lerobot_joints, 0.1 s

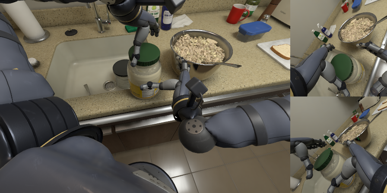R joints 104 6 -112 134 4 -82 -164, 382 168 1060, 20 95 -22, 98 -20 0, 96, tips 15 -36 106, 21 130 107, 4 130 108, -13 131 105, -30 123 85. L joints 141 64 -109 137 -92 87 -99, 401 229 1099, 0 0 -100, -98 -17 0, 96, tips 15 36 106, 21 -129 108, 4 -130 108, -12 -131 104, -30 -124 85. Torso joints 645. Camera 110 40 1345, 48 32 -82, 55 -83 0
{"right_j1.pos": 104.2, "right_j2.pos": 5.5, "right_j3.pos": -111.9, "right_j4.pos": 134.0, "right_j5.pos": 3.9, "right_j6.pos": -82.3, "right_j7.pos": -164.2, "right_grip.pos": 100, "right_thumb_x.pos": 14.8, "right_thumb_y.pos": -36.2, "right_thumb_z.pos": 106.2, "right_index_x.pos": 21.4, "right_index_y.pos": 129.9, "right_index_z.pos": 106.6, "right_middle_x.pos": 3.5, "right_middle_y.pos": 130.4, "right_middle_z.pos": 108.0, "right_ring_x.pos": -12.8, "right_ring_y.pos": 130.9, "right_ring_z.pos": 104.8, "right_little_x.pos": -30.1, "right_little_y.pos": 123.4, "right_little_z.pos": 85.4, "left_j1.pos": 140.8, "left_j2.pos": 63.9, "left_j3.pos": -109.1, "left_j4.pos": 137.4, "left_j5.pos": -92.1, "left_j6.pos": 86.7, "left_j7.pos": -99.2, "left_grip.pos": 100, "left_thumb_x.pos": 15.0, "left_thumb_y.pos": 36.4, "left_thumb_z.pos": 106.0, "left_index_x.pos": 20.7, "left_index_y.pos": -129.1, "left_index_z.pos": 107.5, "left_middle_x.pos": 4.2, "left_middle_y.pos": -130.4, "left_middle_z.pos": 107.9, "left_ring_x.pos": -12.2, "left_ring_y.pos": -130.7, "left_ring_z.pos": 104.2, "left_little_x.pos": -30.2, "left_little_y.pos": -123.6, "left_little_z.pos": 85.2, "t1.pos": 644.7}

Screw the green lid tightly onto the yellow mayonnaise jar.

{"right_j1.pos": 104.2, "right_j2.pos": 5.5, "right_j3.pos": -111.9, "right_j4.pos": 134.0, "right_j5.pos": 3.9, "right_j6.pos": -82.3, "right_j7.pos": -164.2, "right_grip.pos": 100, "right_thumb_x.pos": 15.1, "right_thumb_y.pos": -35.7, "right_thumb_z.pos": 106.2, "right_index_x.pos": 20.8, "right_index_y.pos": 129.6, "right_index_z.pos": 107.5, "right_middle_x.pos": 3.6, "right_middle_y.pos": 130.6, "right_middle_z.pos": 107.9, "right_ring_x.pos": -12.7, "right_ring_y.pos": 131.1, "right_ring_z.pos": 104.6, "right_little_x.pos": -30.6, "right_little_y.pos": 124.9, "right_little_z.pos": 83.3, "left_j1.pos": 140.4, "left_j2.pos": 63.9, "left_j3.pos": -109.3, "left_j4.pos": 137.7, "left_j5.pos": -92.6, "left_j6.pos": 86.5, "left_j7.pos": -98.8, "left_grip.pos": 100, "left_thumb_x.pos": 15.0, "left_thumb_y.pos": 29.9, "left_thumb_z.pos": 112.0, "left_index_x.pos": 20.7, "left_index_y.pos": -121.7, "left_index_z.pos": 114.0, "left_middle_x.pos": 4.2, "left_middle_y.pos": -122.9, "left_middle_z.pos": 114.4, "left_ring_x.pos": -12.2, "left_ring_y.pos": -123.2, "left_ring_z.pos": 110.7, "left_little_x.pos": -28.7, "left_little_y.pos": -116.1, "left_little_z.pos": 92.7, "t1.pos": 644.7}
